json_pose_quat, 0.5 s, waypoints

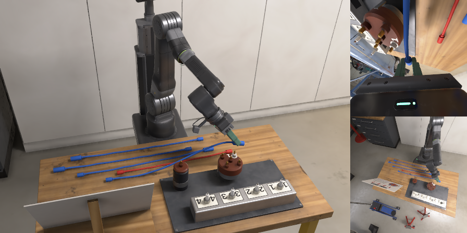R 550 201 121, 34 58 -74, -91 2 -40, 18. Base. Camera 1556 -281 1043, -78 19 -59, 23 97 0
{"arm": {"position": [0.550, 0.201, 0.121], "rotation": [0.354, -0.696, 0.621, 0.071], "gripper": 0.018}, "base": [0.000, 0.000, 0.000]}

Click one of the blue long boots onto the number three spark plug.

{"arm": {"position": [0.602, 0.180, 0.163], "rotation": [0.301, -0.855, 0.412, -0.095], "gripper": 0.000}}
